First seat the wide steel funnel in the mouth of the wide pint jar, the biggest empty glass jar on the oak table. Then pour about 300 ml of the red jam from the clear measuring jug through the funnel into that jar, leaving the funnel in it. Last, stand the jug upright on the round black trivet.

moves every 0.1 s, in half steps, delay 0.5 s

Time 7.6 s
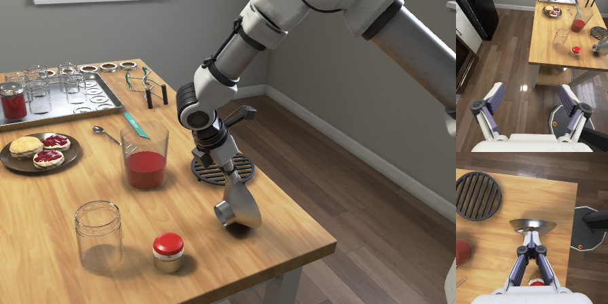C531 R511631445537588530564500423000e539523415 L466584297457564564583500555096e541502226

R482494487497490498507
R482482487496482495509
R485474487495472489500
R488472489493464485508
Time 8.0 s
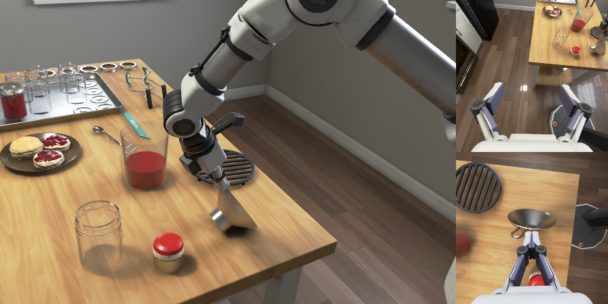C531 R505634441537588530564499423000e535526411 L466584297457564564583500555096e541502226

R493476493492458484500
R501484498493454483504
R505490504491450481500
R508494506490448480505
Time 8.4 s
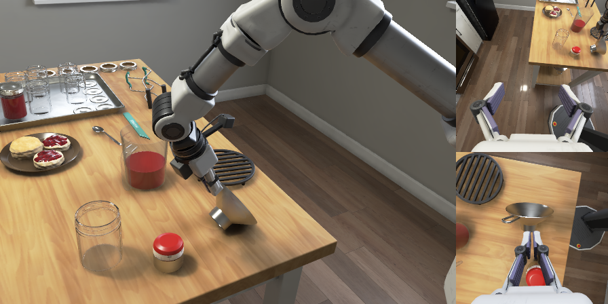C531 R501631438537587533573495432008e534527407 L466584297457564564583500555096e541502226

R510496507491448479500
R511498505492448480505
R509496504491448481500
R511496505491448481504
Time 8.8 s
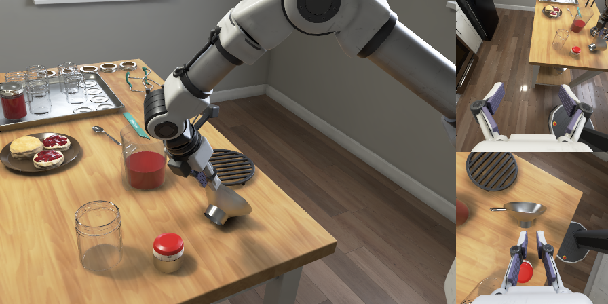C531 R500628437536585539587483454018e534525402 L466584297457564564583500555096e541502226

R511496505491448479500
R510498507491448479503
R508498506491452481500
R508498506493456483500
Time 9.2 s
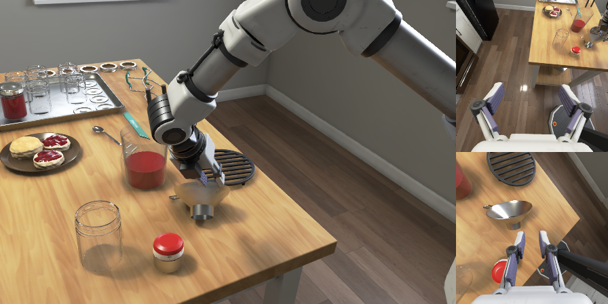C531 R501627438532582547594468491029e535523399 L466584297457564564583500555096e541502226

R508496503493462485500
R506496502495472489500
R506498502497484493500
R503500502
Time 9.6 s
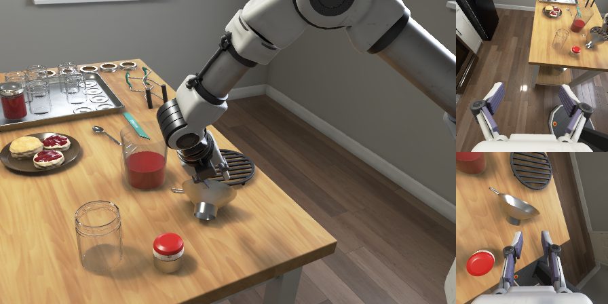C531 R503627439526581552585455527036e537521398 L466584297457564564583500555096e541502226

R503500502500498500500
hold
hold
R502494504496496502500
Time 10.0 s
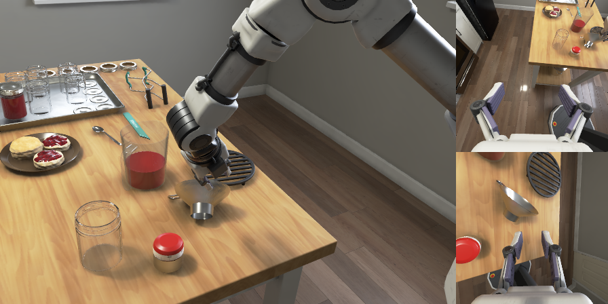C531 R504626439521581555572449548036e538519397 L466584297457564564583500555096e541502226

R504490508493490503497
R505484511492484504500
R505480514488478506500
R506474516485472507500
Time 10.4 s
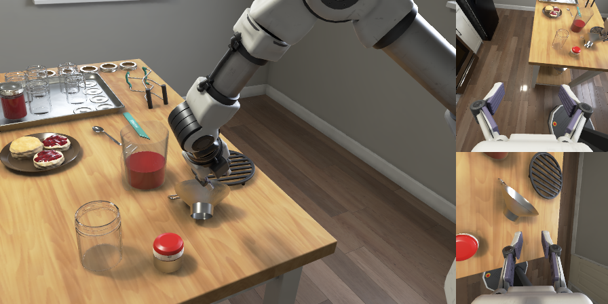C531 R504627439520581555570449549036e538519396 L466584297457564564583500555096e541502226

R506470519483468507500
R508472520483466507500
R508476520481466509500
R506484519481468509500
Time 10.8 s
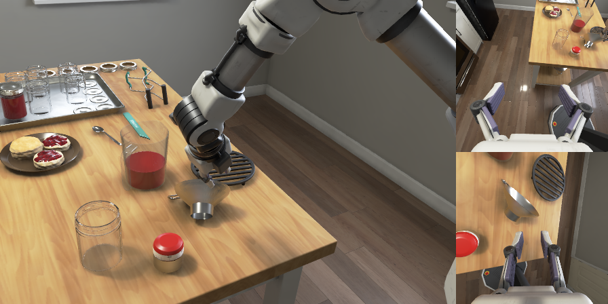C531 R504624441514584553567453557033e542514400 L466584297458564564583500555096e541502226

R506488519483466507500
R507494517484466508500
R507496517484466508500
R507498517483466507500
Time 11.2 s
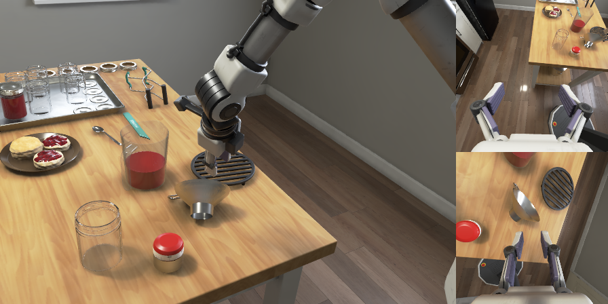C531 R504619444499590544554464576033e552506410 L466584297458564564583500555096e541502226

R507498517481466509500
R507500517481468509500
R507500517483468507500
R507500517483466507500
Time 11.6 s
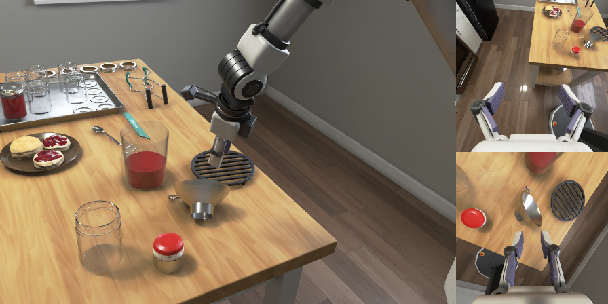C531 R505617448484594530535477591033e563503426 L466584297458564564583500555096e541502226

R508504516483466507500
R508514516484466508500
R508524516483466507500
R507538515483466507500
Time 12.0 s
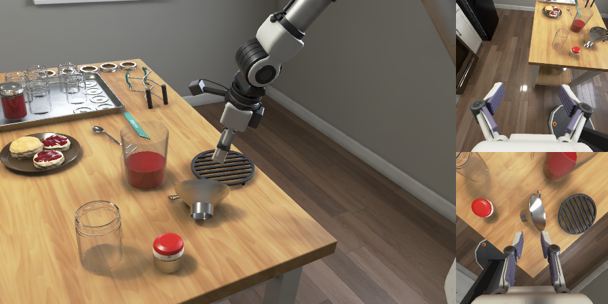C531 R506617451474596512513491599033e574506442 L466584297458564564583500555096e541502226

R507548515484466508500
R507552515486470509500
R506550512487474508500
R506542509489480505500
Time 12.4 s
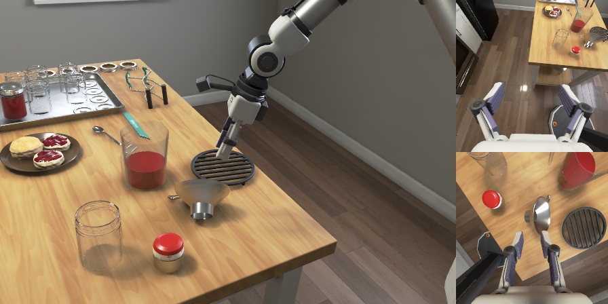C531 R507619455468595494489503599033e582514456 L466584297458564564583500555096e541502226

R506530505493484503500
R504514501
hold
hold
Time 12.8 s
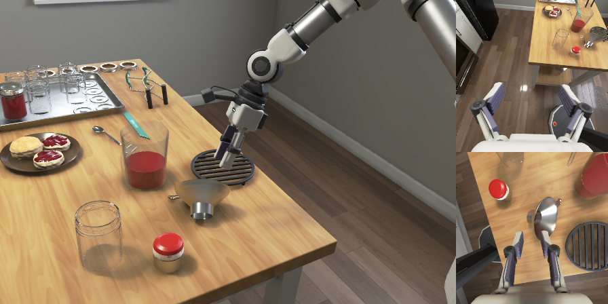C531 R508629458467591475468514594033e582525465 L466584297457564564583500555096e541502226

R503498500
hold
R501502498
R499510494
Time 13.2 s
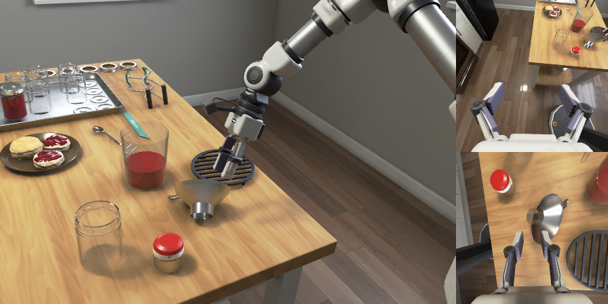C531 R508635459468589468459517590033e580529466 L466584297457564564583500555096e541502226

R494518491
R491526486
R489532485
R489534485
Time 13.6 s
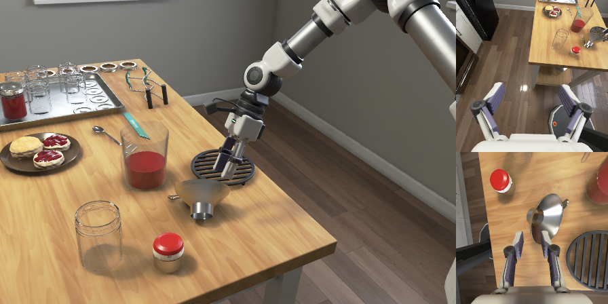C531 R508635459468589468459517590033e580529466 L466584297457564564583500555096e541502226

R491532486
R493524490
R497514493
hold
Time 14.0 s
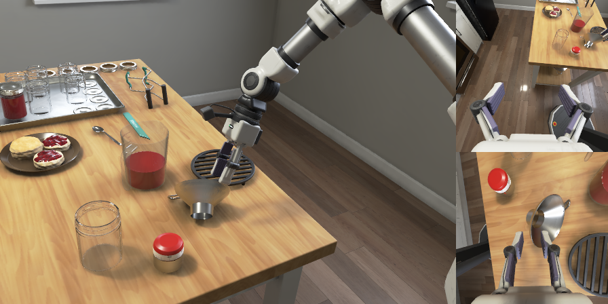C531 R506639457468589469459517590033e573531464 L466584297457564564583500555096e541502226

R503498500500502500500
hold
R503498500500500500467
hold
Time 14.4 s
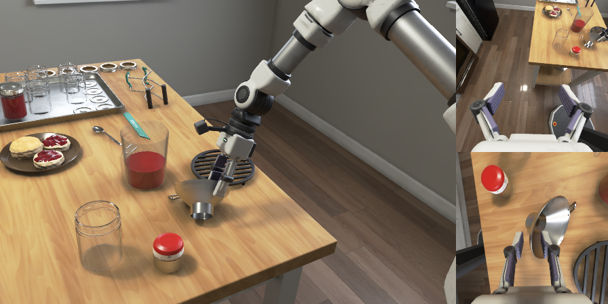C531 R504646455468589469459517590033e567534462 L466584297457564564583500555096e541502226

hold
hold
hold
hold
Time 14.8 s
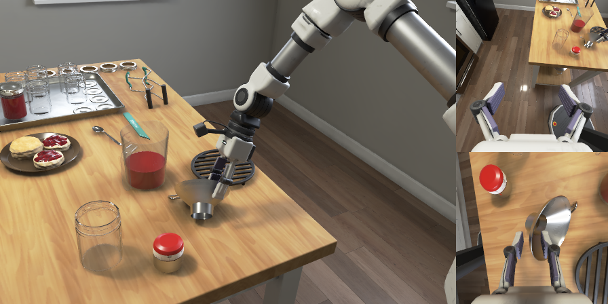C531 R504646455468589469460517590031e567534462 L466584297457564564583500555096e541502226

R502496497
R502490497
R502486497503500502500
R504486495508498506500
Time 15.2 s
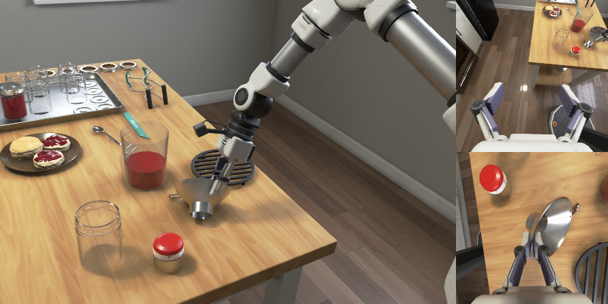C531 R504646455468589469459517590005e567534462 L466584297457564564583500555096e541502226

R506490492515494511500
R508494489522492514500
R508498486526490516500
R509502487528490513500
R506502485527490514500
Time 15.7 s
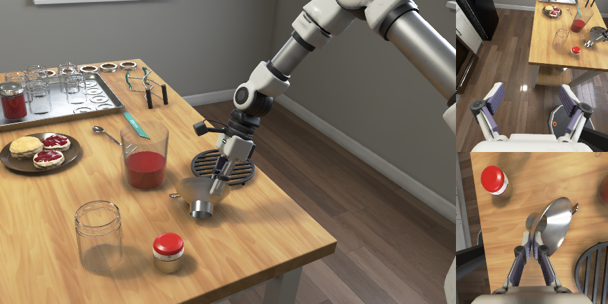C531 R504645455467590470459515590005e569532462 L466584297457564564583500555096e541502226

R503498485522490514500
R509498491520490507500
R512500497519492504500
R511502495523490506500
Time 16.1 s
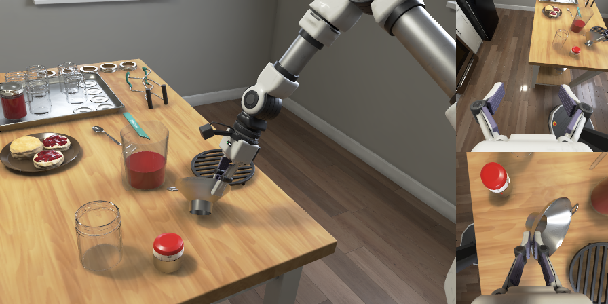C531 R505644452460590482453497588005e570529461 L466584297457564564583500555096e541502226

R508502489527486507500
R508502486531484508500
R506502485534484507500
R505502486534484507500
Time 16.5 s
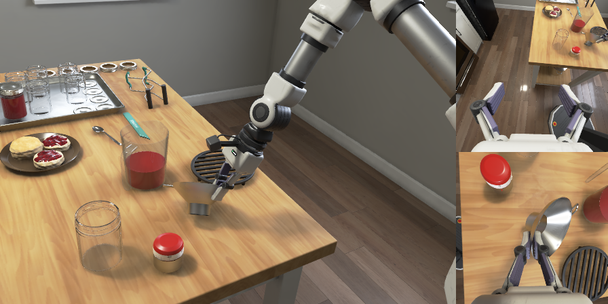C531 R506645450455589495448478583005e568528459 L466584297457564564583500555096e541502226

R507504487533482506500
R508504489533482506500
R508504489533482506500
R507502487530482507500
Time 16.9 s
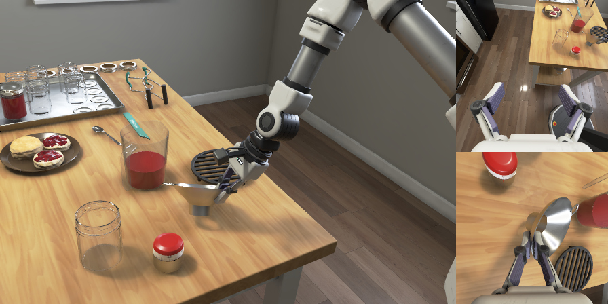C531 R507646448450586508442459570005e563527454 L466584297457564564583500555096e541502226

R507502487528482505500
R507502490524486505500
R506502492519490504500
R504500495512494504500
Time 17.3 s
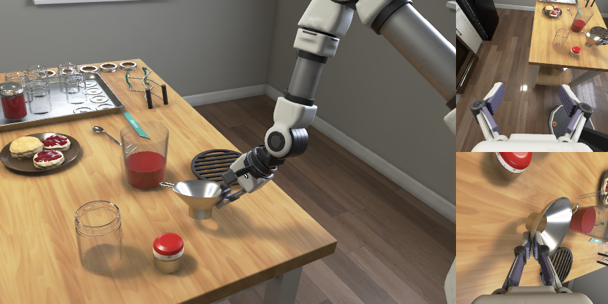C531 R508647446445581520436444553005e555528447 L466584297457564564583500555096e541502226

hold
hold
R502496501
R495486496500496500500
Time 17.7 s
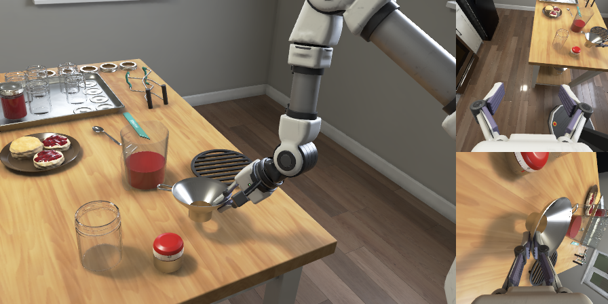C531 R509648444440575528434434535005e548531443 L466584297457564564583500555096e541502226

R487470493500494500500
R478452486500492500500
R470440483502488501500
R458430477502484501500
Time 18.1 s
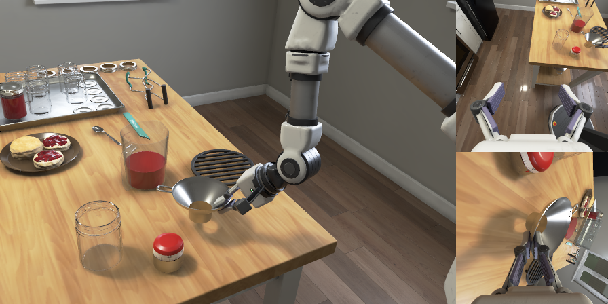C531 R509648443438573529434432531005e547531442 L466584297457564564583500555096e541502226

R445424473502482501500
R436428469502478501500
R430436464502476501500
R422448461502476501500
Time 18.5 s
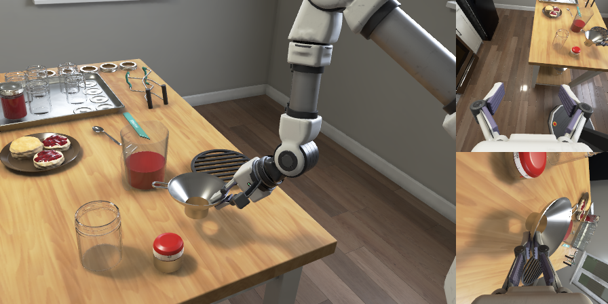C531 R505641441437573527432432528005e550523438 L466584297457564564583500555096e541502226

R417460458503476500500
R413474457502474501500
R413484457500476500500
R422494461500478500500
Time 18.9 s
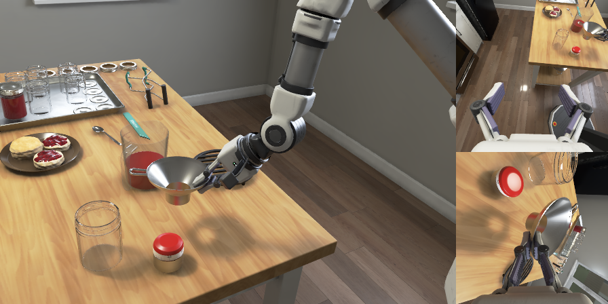C531 R493627435434573519429432517005e553512426 L466584297457564564583500555096e541502226

R433500466502482501500
R448502473500486503500
R462502480499490502500
R483500490499494502500
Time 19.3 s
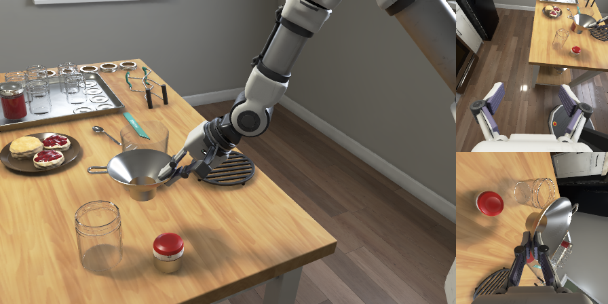C531 R476620427433573509427432504005e548511413 L466584297457564564583500555096e541502226

R497500498
hold
R503500502
hold
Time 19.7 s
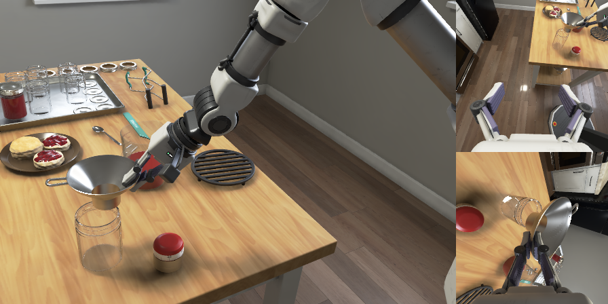C531 R462620420432574502426433495005e542515407 L466584297457564564583500555096e541502226

R502504501
R502510501
R502520501498500499500
R500530503
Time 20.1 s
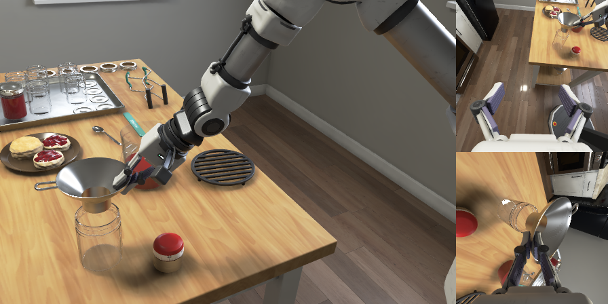C531 R460620419432573501427432494005e542516407 L466584297457564564583500555096e541502226

R502538504
R503540502
R504534501
R504528501
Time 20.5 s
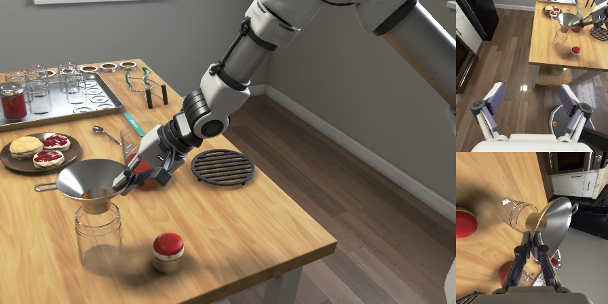C531 R460622419432573500427432494005e541517407 L466584297457564564583500555096e541502226

R504520501
R503512500
R503506500500500500528
hold
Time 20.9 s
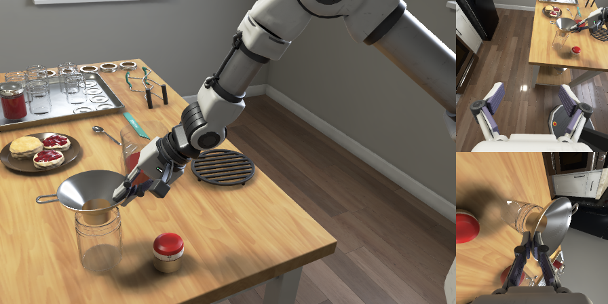C531 R460630419433574500426433494005e537523408 L466584297457564564583500555096e541502226

R503500502
hold
hold
hold
